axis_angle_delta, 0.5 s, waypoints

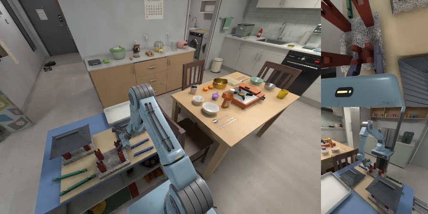R 551 169 95, 1 83 -56, 100 0 0, 27. Base. Camera 13 141 809, 66 -39 -65, -51 -86 0

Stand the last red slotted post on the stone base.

position: 0.0 0.0 -0.1; rotation: -0.82 0.57 0.06 0.3; gripper: 4.3
base: 0.0 0.0 0.0
